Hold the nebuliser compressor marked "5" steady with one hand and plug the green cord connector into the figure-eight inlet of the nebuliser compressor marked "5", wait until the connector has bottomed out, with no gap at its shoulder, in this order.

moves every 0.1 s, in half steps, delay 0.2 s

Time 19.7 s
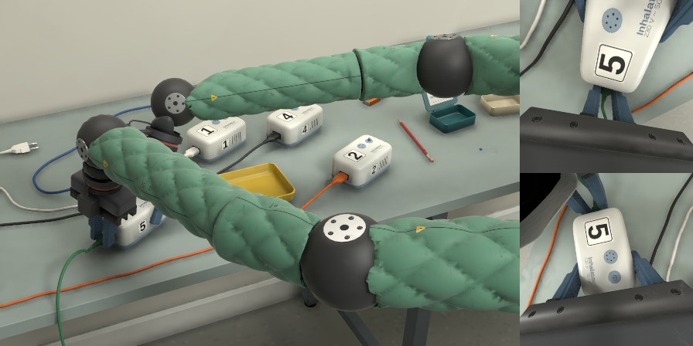C534 R447725547467583454418500558075e592666585 L434725529486599507580515442019e534656437

hold
hold
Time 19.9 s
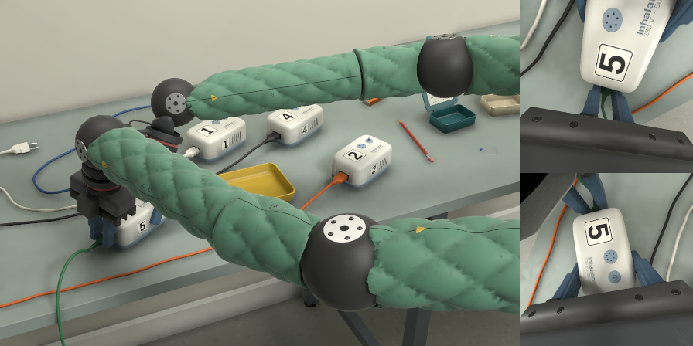C534 R447725547467582454419500558075e592666585 L434725529487599508580515442019e534656437

hold
R504498500 L504496500
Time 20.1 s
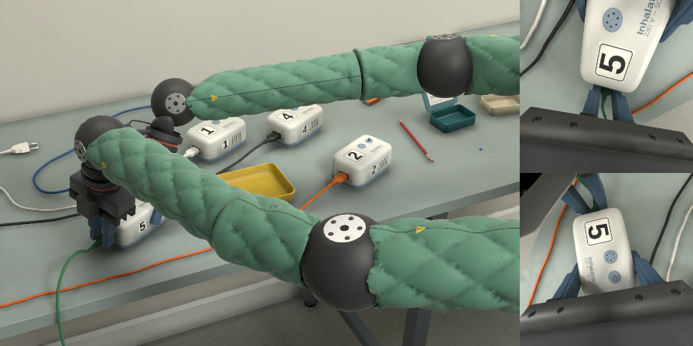C534 R447725547467582454419500558075e592666585 L434725529487599508580515442019e534656437

R504496500500500500526 L506496502500500500521
R504494500
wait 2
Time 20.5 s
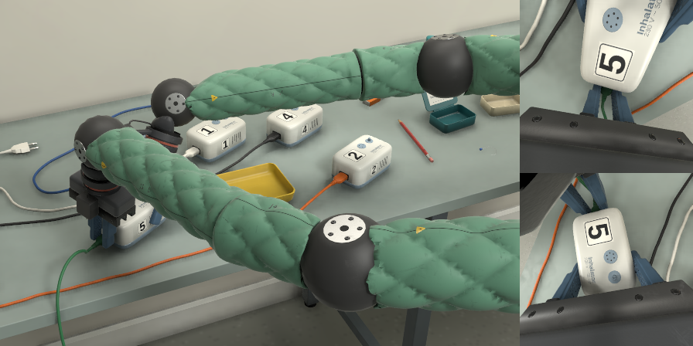C534 R447725547467582454419500558077e592666585 L434725529487599508580515443027e534656437

L506492500
R508486504 L504482500
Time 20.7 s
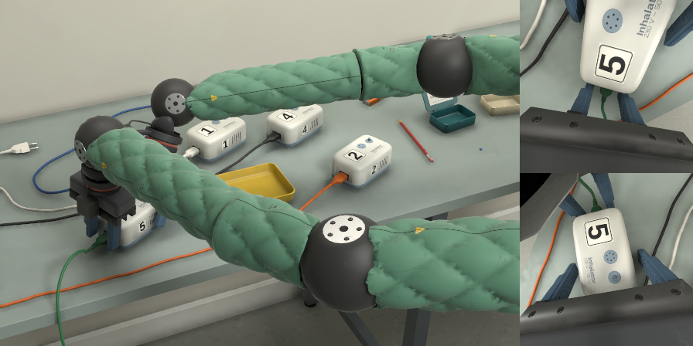C534 R447725547467582454419500558101e592666585 L434725529487599508580515442040e534656437

R510474508 L504468500500500500503
R514458518 L504450500
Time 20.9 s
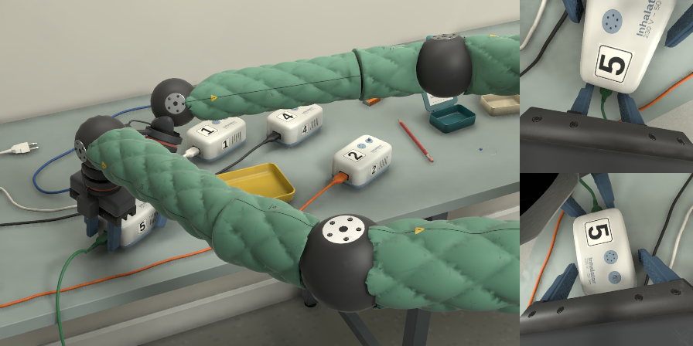C534 R447725547467582454419500558101e592666586 L434725529487599508580515442040e534656437

R517446522 L504436498
R521430527 L504424498
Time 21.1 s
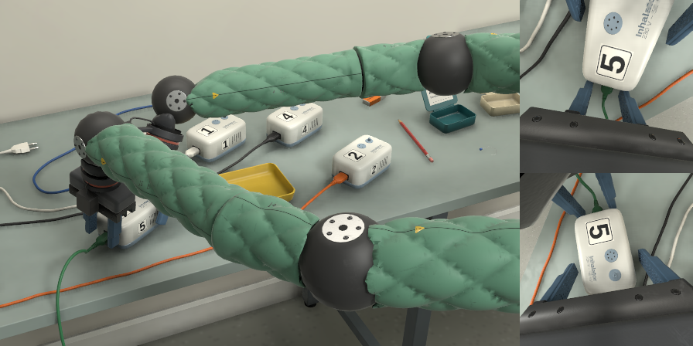C534 R448723547467583454419500558101e593665587 L434722529487599508580515442043e534655437

R521420523 L504418500500500500505
R517416520 L504418500e503466540
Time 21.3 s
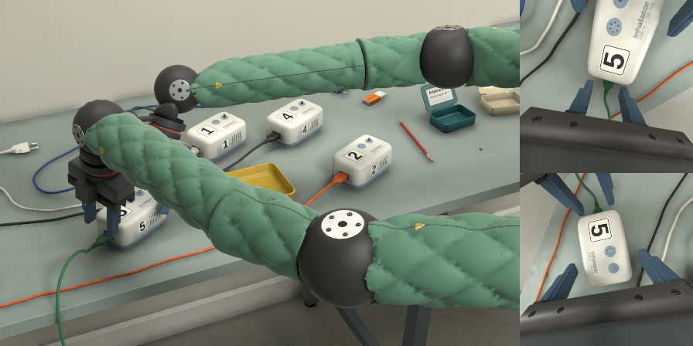C534 R449718550467583454419500558101e594663591 L434716529487599508580515442043e533652436

R512420514 L504422500e505466538
R508434508 L502434500e507474542
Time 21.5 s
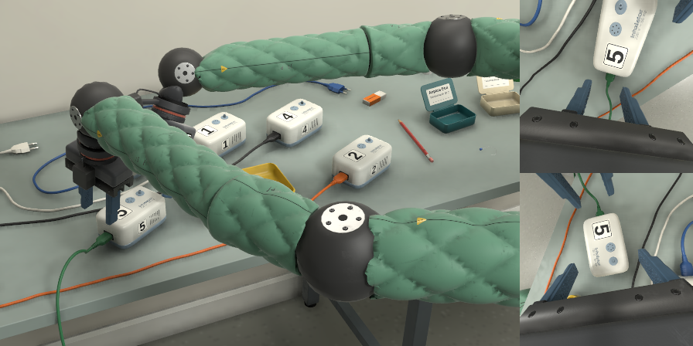C534 R451710552467582454419500558101e596659596 L434708529487599508580515442048e533649435

R506446506 L502450500
R506472504 L504472500
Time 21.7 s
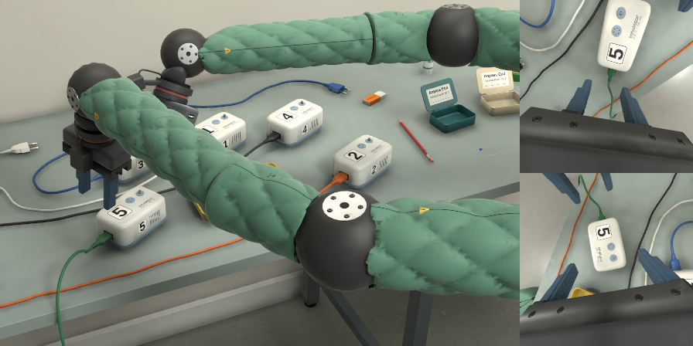C534 R452702554467582454419500558101e597656598 L434700529487599508580515443048e532644434

hold
R502496500
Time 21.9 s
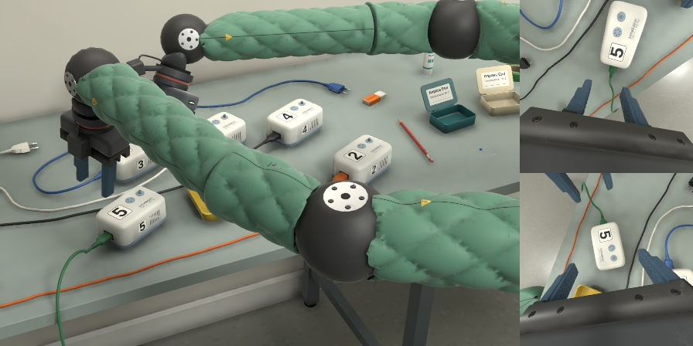C534 R453696554467582454419500558101e597652599 L434695529487599508580515442048e532641434

hold
hold
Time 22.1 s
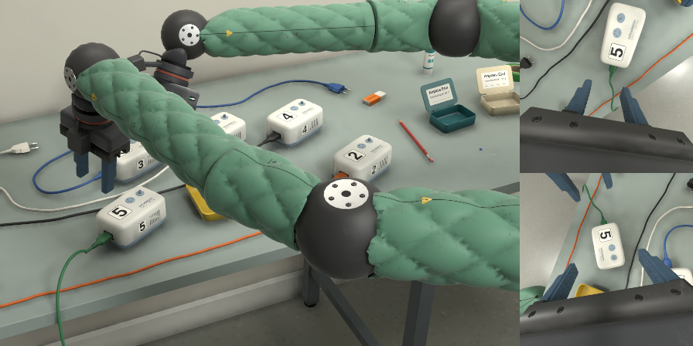C534 R453695555467583454419500558101e598652600 L434694529487599508580515442048e532641434

hold
R506494500
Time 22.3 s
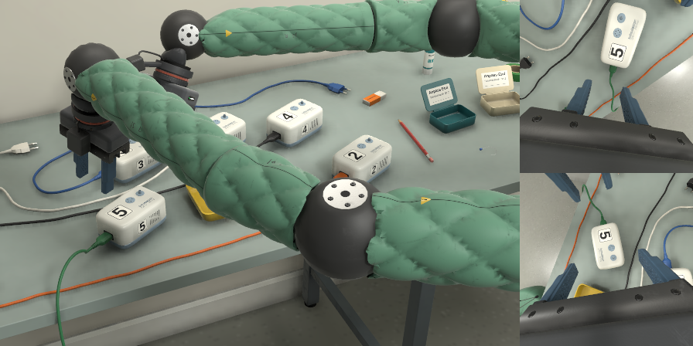C534 R453695555467582454419500558101e598652600 L434694530488599508580515442048e532641434

R506494502 L504496498
hold
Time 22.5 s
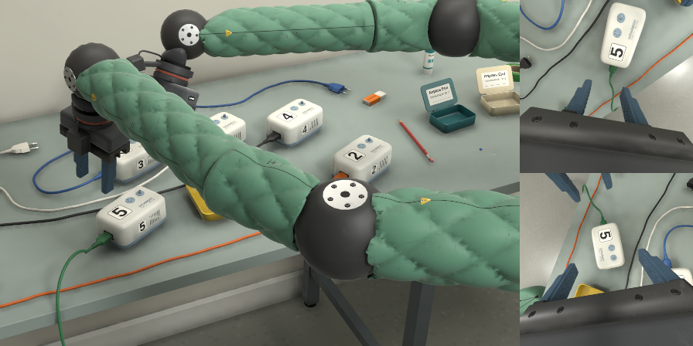C534 R453695555467582454419500558101e598652600 L434694529488599508580515442048e532641434

L504496498
hold
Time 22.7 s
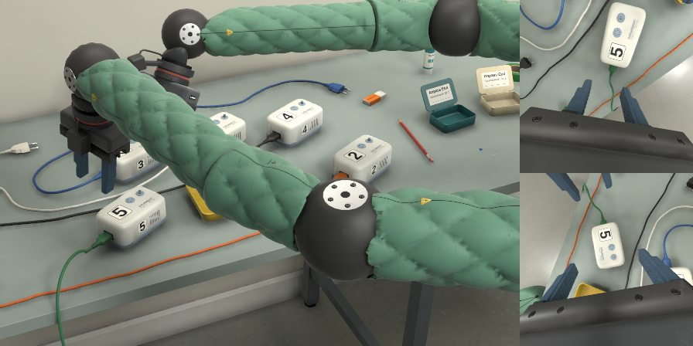C534 R453695555467582454419500558101e598652600 L434694529488599508580515442048e532641434

hold
hold
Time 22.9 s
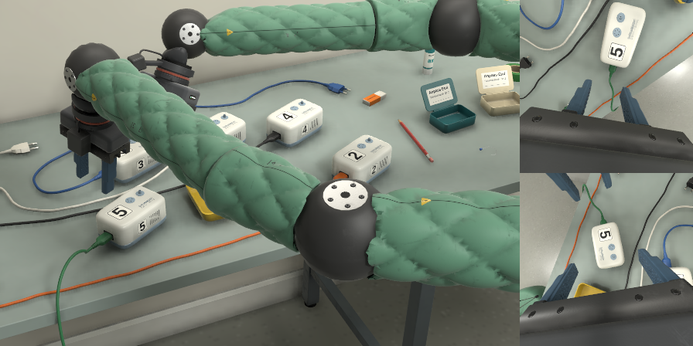C534 R453695555467582454419500558101e598652600 L434694529488599508580515442048e532641434

hold
hold
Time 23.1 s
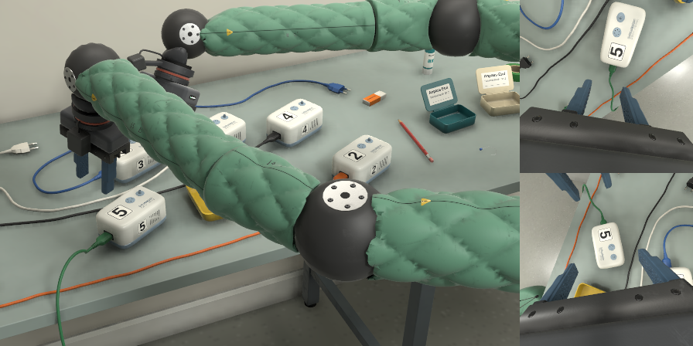C534 R453695555467582454419500558101e598652600 L434694529488599508580515442048e532641434

hold
hold
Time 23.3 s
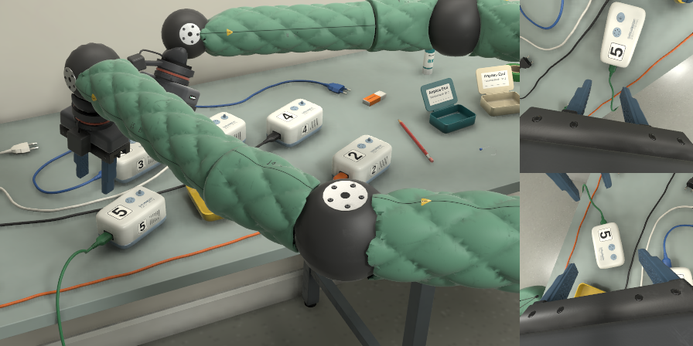C534 R453695555467582454419500558101e598652600 L434694529488599508580515442048e532641434

hold
hold
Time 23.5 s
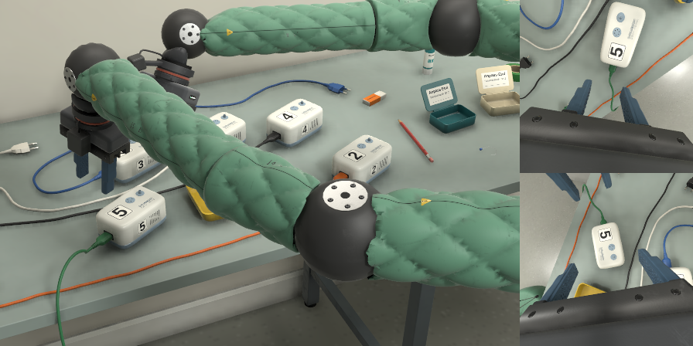C534 R453695555467582454419500558101e598652600 L434694529488599508580515442048e532641434

hold
hold
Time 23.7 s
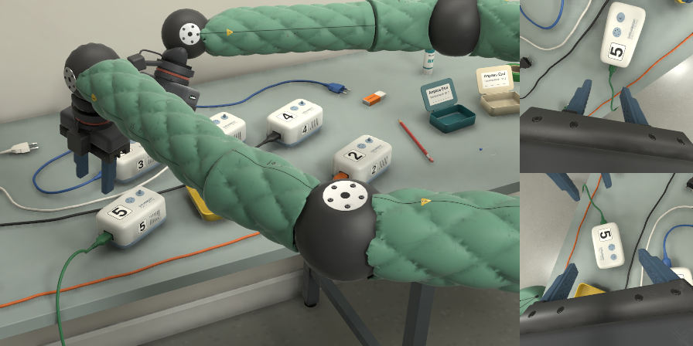C534 R453695555467582454419500558101e598652600 L434694529488599508580515442048e532641434

hold
hold
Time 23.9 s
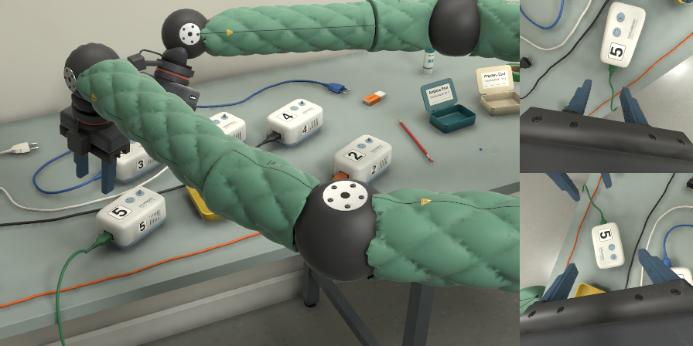C534 R453695555467582454419500558101e598652600 L434694529488599508580515442048e532641434

hold
hold
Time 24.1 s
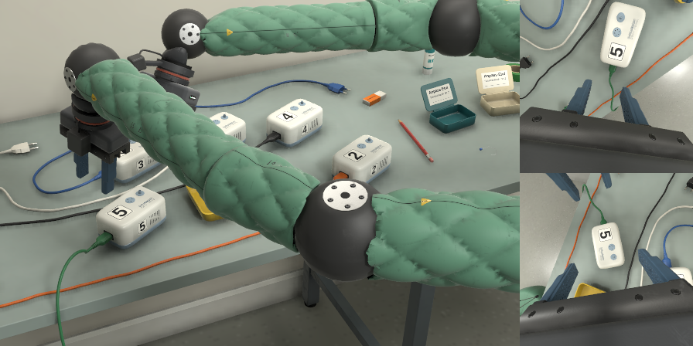C534 R453695555467582454419500558101e598652600 L434694529488599508580515442048e532641434

done
